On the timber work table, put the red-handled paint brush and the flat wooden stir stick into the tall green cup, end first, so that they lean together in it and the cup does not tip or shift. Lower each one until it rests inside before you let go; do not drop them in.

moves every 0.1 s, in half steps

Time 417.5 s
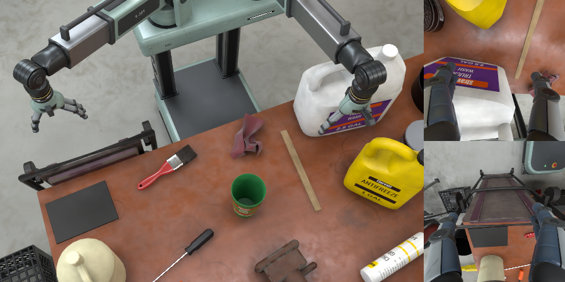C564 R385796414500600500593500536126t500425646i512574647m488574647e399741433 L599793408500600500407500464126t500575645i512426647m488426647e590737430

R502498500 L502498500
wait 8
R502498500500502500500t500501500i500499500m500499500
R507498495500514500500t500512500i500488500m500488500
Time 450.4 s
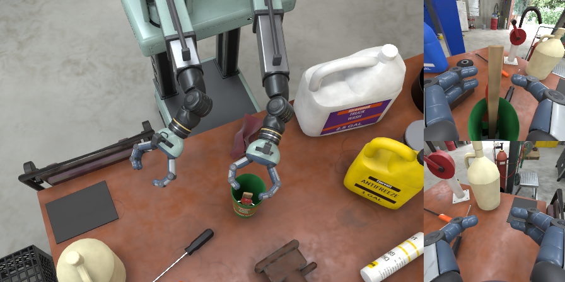C564 R454781362440547435428503569052t500465632i512533633m488534633e485755425 L523779348462524411408496538053t500536632i512466633m488466634e546765427

L518472543
L524460558
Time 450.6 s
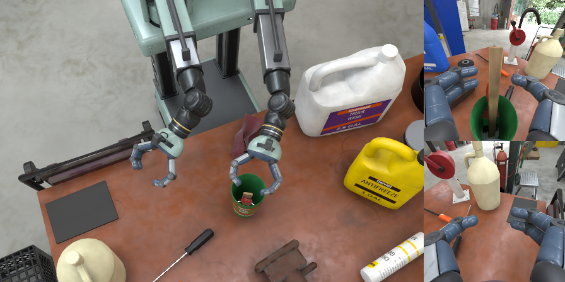C564 R454781362440547435428503569052t500465632i512533633m488534633e485755425 L525777351462524411408496538053t500536632i512466633m488466634e547763430

L530446571
L536432582
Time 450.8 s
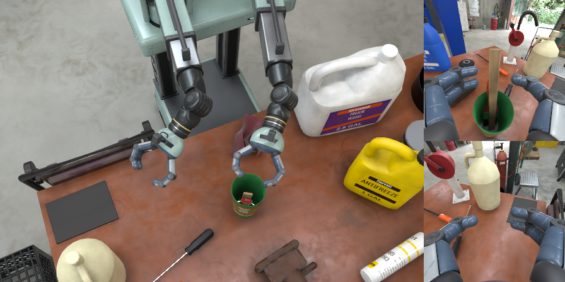C564 R454781362440547435428503569052t500465632i512533633m488534633e485755425 L527773356462524411408496538053t500536632i512466633m488466634e548760435

L539422591
L539418593
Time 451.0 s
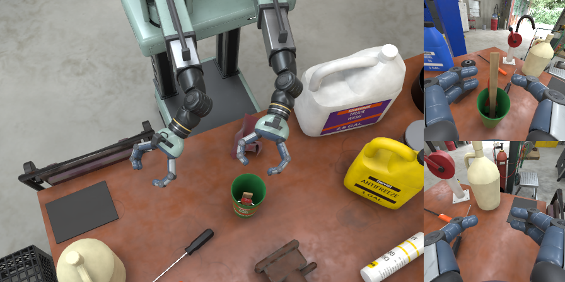C564 R454781362440547435428503569052t500465632i512533633m488534633e485755425 L530768363462524411408496538053t500536632i512466633m488466634e551756442

L537420589
L531430577
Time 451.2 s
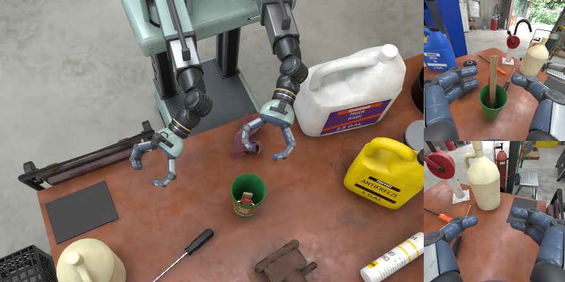C564 R454781362440547435428503569052t500465632i512533633m488534633e485755425 L533761370462524411408496538053t500536632i512466633m488466634e553750449

L525444562
L518460543
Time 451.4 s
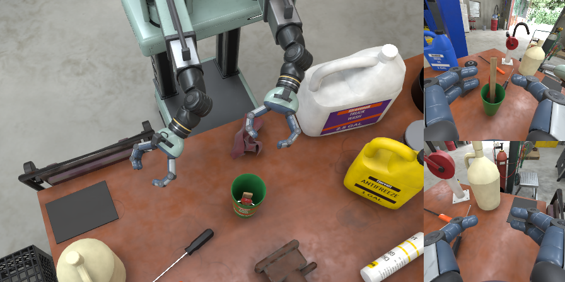C564 R454781362440547435428503569052t500465632i512533633m488534633e485755425 L535756376462524411408496538053t500536632i512466633m488466634e555747454

L511476524
hold
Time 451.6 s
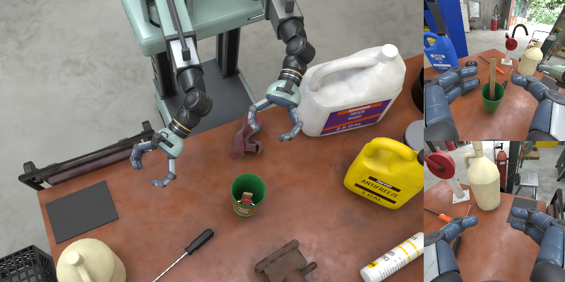C564 R454781362440547435428503569052t500465632i512533633m488534633e485755425 L536754378462524411408496538053t500536632i512466633m488466634e556745457

hold
hold
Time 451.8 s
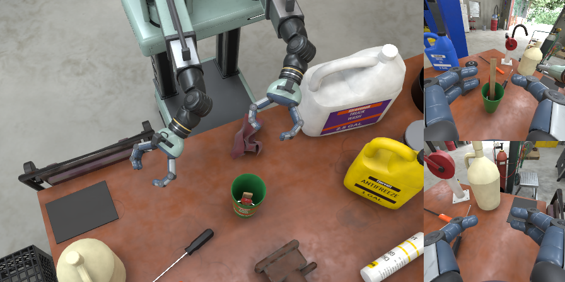C564 R454781362440547435428503569052t500465632i512533633m488534633e485755425 L536753379462524411408496538053t500536632i512466633m488466634e556744457

hold
hold
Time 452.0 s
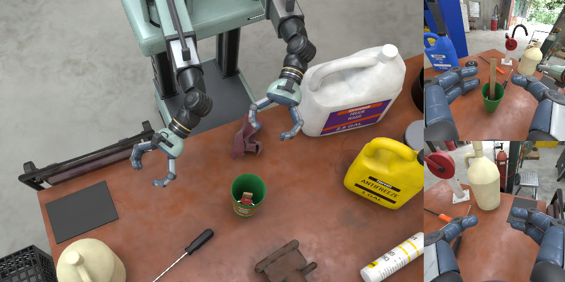C564 R454781362440547435428503569052t500465632i512533633m488534633e485755425 L536753379462524411408496538053t500536632i512466633m488466634e556744457

hold
hold
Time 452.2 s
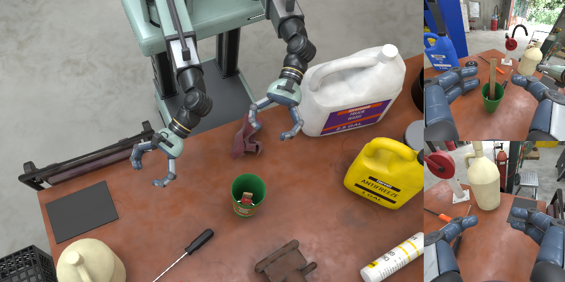C564 R454781362440547435428503569052t500465632i512533633m488534633e485755425 L536753379462524411408496538053t500536632i512466633m488466634e556744457

hold
hold
